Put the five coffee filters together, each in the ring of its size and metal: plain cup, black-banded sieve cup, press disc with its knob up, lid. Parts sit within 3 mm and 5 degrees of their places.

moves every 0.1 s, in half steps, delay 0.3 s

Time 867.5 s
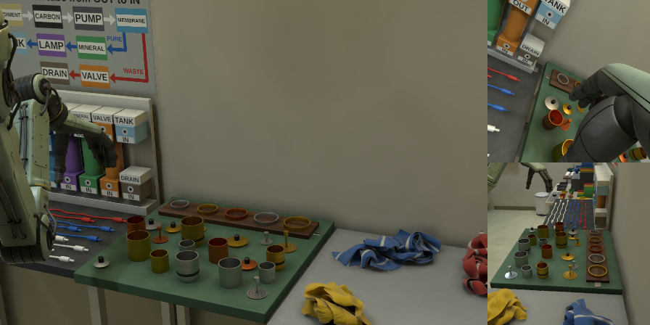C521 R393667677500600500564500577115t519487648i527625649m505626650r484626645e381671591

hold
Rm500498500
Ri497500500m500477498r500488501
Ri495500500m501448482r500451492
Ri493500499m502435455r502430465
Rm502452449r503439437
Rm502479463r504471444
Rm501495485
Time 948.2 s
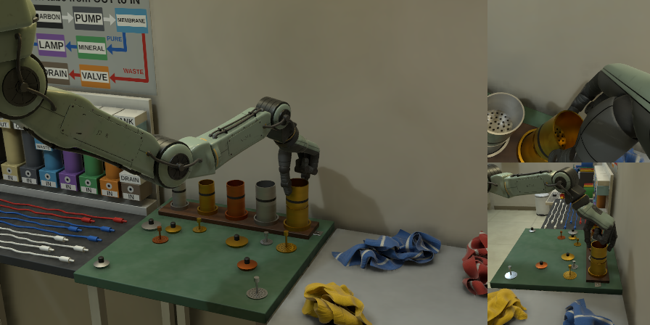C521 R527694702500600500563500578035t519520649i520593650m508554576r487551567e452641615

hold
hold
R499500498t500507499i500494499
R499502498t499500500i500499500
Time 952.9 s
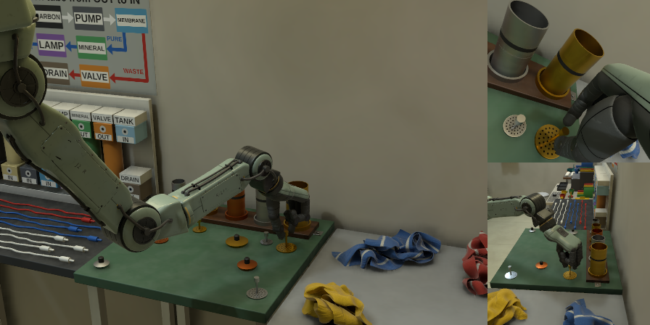C521 R519713676502600503571496571005t520540649i521576650m508552590r487548580e436666593

R500498500t500504500
R500490500t500502499i500499499
R500476500t500506498i500494498m500500498r500500498
R500454500t501510496i501490496m500499496r500500496
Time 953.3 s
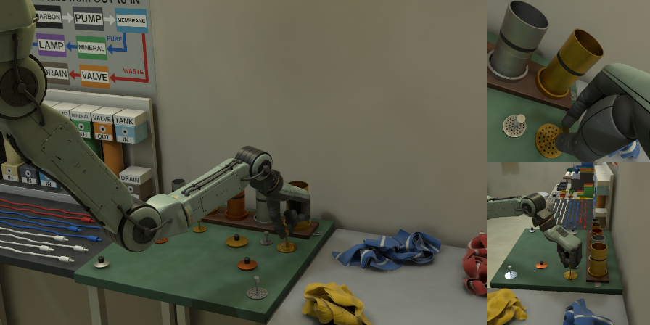C521 R519713677502600503571496571000t520544649i522572650m508552590r487548580e436666593

R500434500t502512496i502489497
R500416500t502511496i502489497m500500496r500500496
R501406502500500500500m500500496r500500497
R503406512m500500496r500500497
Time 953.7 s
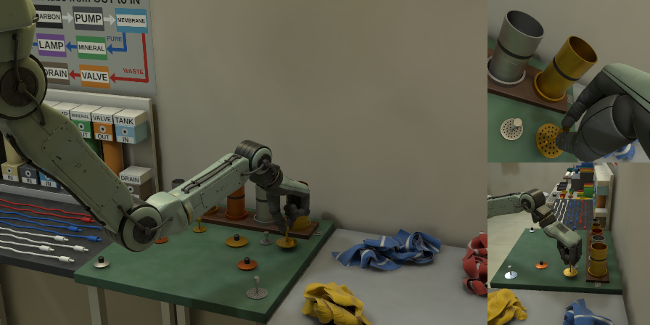C521 R519706676503600503571496571000t519545648i521571649m508552587r487548577e436665594

R508412525m500500496r500501497
R515428546
R523446567m500500496r500501497
R528466577
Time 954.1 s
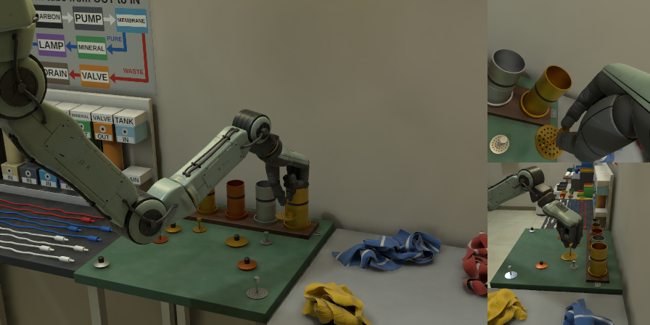C521 R519686678503600503571495571000t519545648i522571650m508552582r487549573e441660599

R528482577m500500497r500501497
R521500563
R515514546m500501498r500501498
R510520526
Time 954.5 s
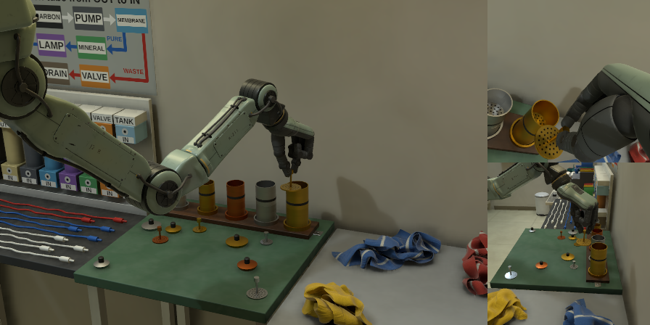C521 R525675693502600502571497571000t519545648i522571650m508552578r487550570e449647611

R503516512
R501510502
hold
hold
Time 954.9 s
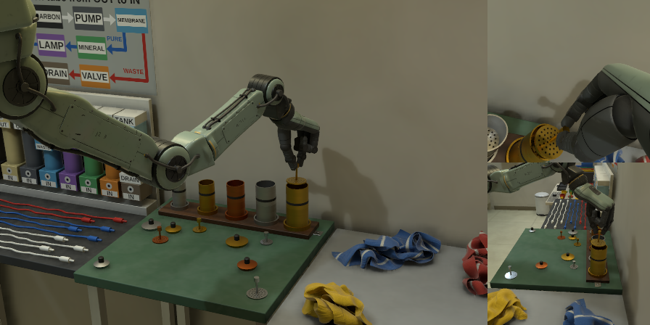C521 R528678702502600502571497571000t519545648i522571650m508553576r487551568e451642615

hold
R501502502
R501504502
R498506501
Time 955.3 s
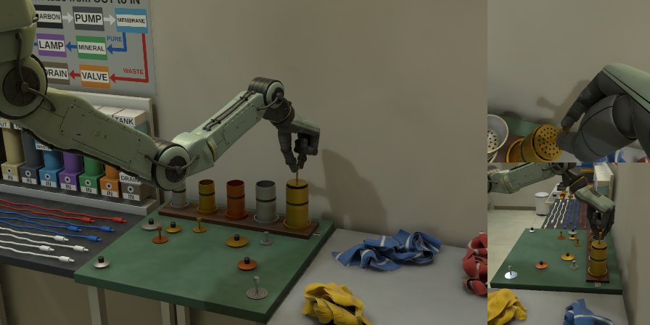C521 R528679702503600503571496571000t519545648i522571650m508553576r487551568e450642615

R498506501
R500506500
R500506500
hold
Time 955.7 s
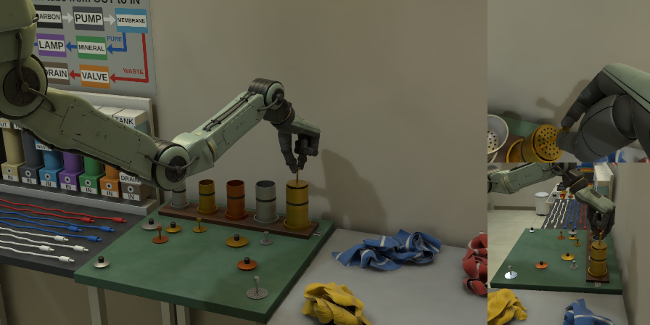C521 R528680702503600503571496571000t519545648i522571650m508553576r487551568e450642615

hold
hold
R499510498502500499500
R499520498504500498500t503510497m500501500r500501500
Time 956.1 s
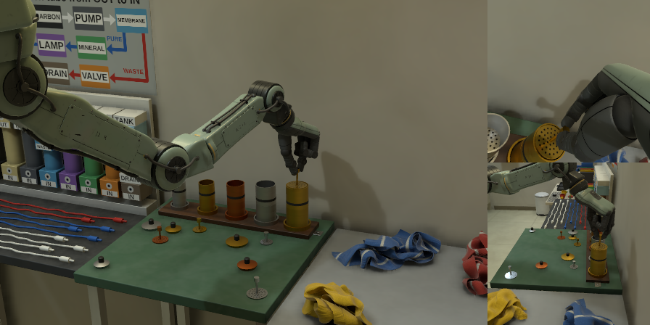C521 R528681702503600503571496571000t519545648i522571650m508553576r487551568e450642615

R498528496505500496500
R498530496506500495500
R496530497
R499524498
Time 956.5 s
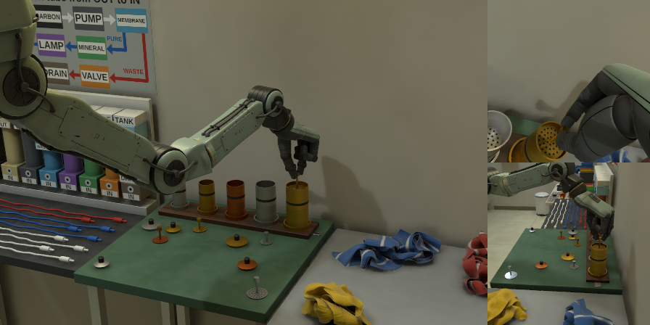C521 R528685702504600505571493571000t520545648i522571650m508554576r487552568e449645613

R500516500502500499500
R500508500
R500502500
hold
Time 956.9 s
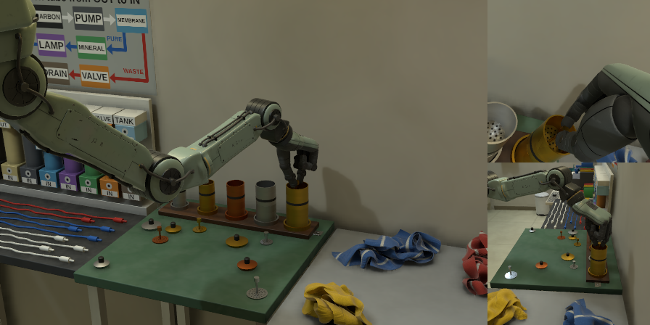C521 R528690702506600507570491570000t520545648i522571650m508554576r487552568e447648611

hold
R500500500t502508498i501492497
R500502500t500503499i500497499
Rt500499500i500501500
hold
R500498500i500501500
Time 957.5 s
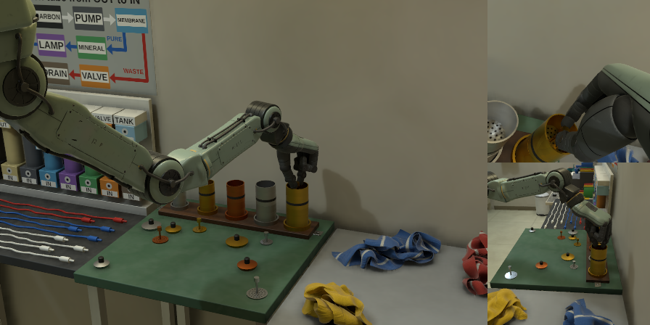C521 R528691702506600507570491570000t520545648i522571650m508554576r487552568e447648611

R500494500t500499500i500501500
R500484500t501497500i500503500
R498476496t500491500i499507500m500499503r500499503
R493474486t500489500i499509500m500497505r500499506
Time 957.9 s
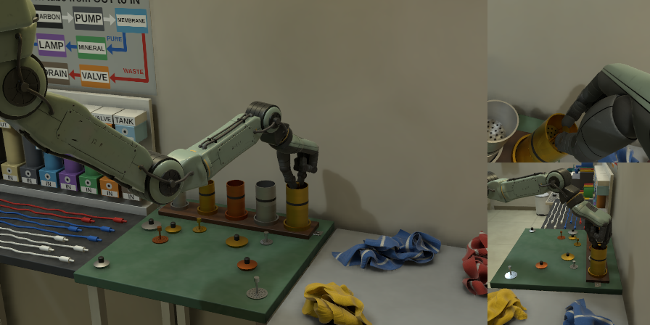C521 R528691701506600507570491570001t520543648i522573650m508554576r487552568e447648611

R488476470498502501500t499491500m500499509r500499506
R481488447i499503500m500499509r500499507
R474506426498502501500t500498500m499501507r500499506
R469522413m499500503r500498505
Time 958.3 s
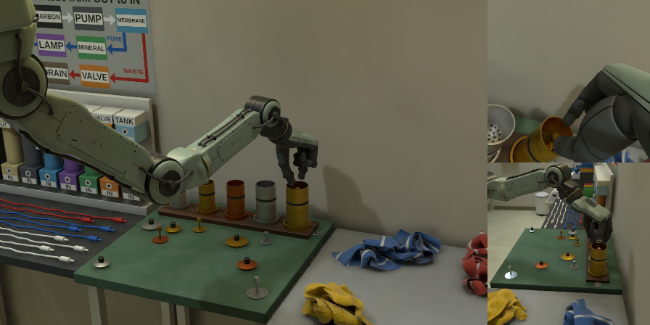C521 R527686699506600507571490570013t520534648i521580650m508552580r487551572e446650609

R468530409499502503500m500501502
R468534409497504504500m500500502
R468534409
R467534407496502502500m500500501
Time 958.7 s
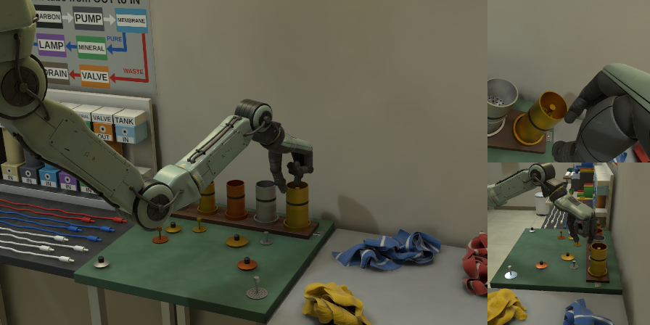C521 R521687683506600507572491569017t520531648i520582650m508552588r487549579e438663597

R467534407496502502500
R467534407497502504500
R468536409497502504500
R468534409496504502500
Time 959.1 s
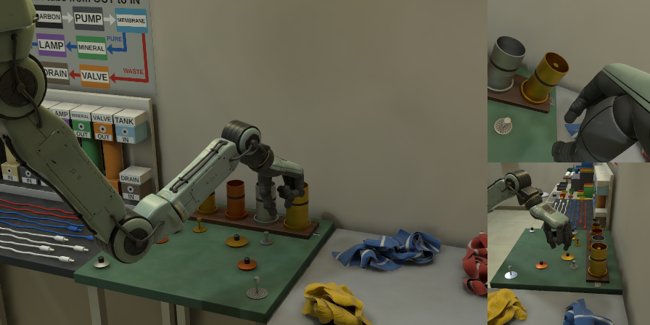C521 R513694663505600506573492568017t520531648i520582650m508552589r487548579e428673583

R468534409
R467532414497502504500
R470530419497502504500
R477526433
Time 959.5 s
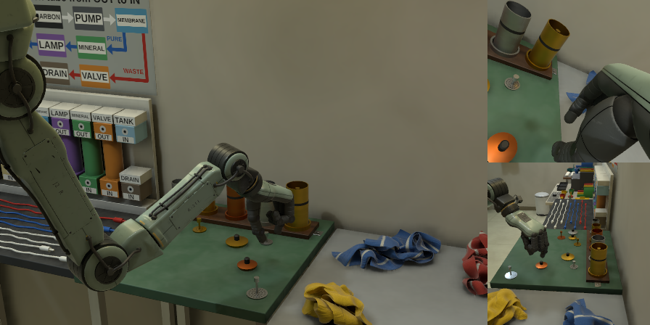C521 R506701642505600504575494566017t520531648i520582650m508552589r487548579e416679570

R482520449498502501500
R488512466
R492508479
R496504491
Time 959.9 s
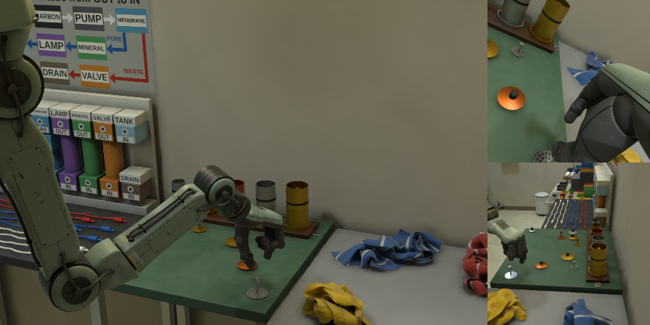C521 R500708626503600504576495565017t520531648i520582650m508552589r487548579e406681562

hold
hold
hold
R504512498t500502500i500497500
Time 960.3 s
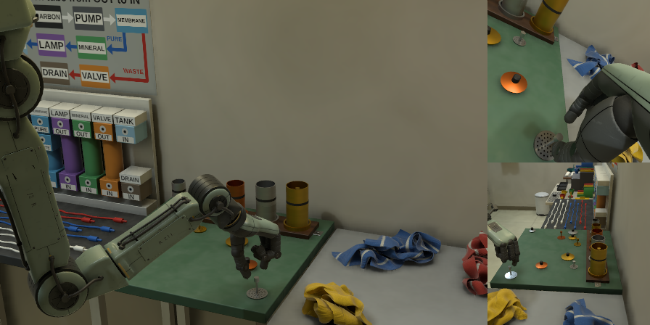C521 R498709622503600503576496565017t520531648i520582650m508552589r487548579e404682561

R505522496t500504500i500495500
R503524496
R502520499t500503500i501495500
R500514500t500503500i501495500
R498508501i501495500
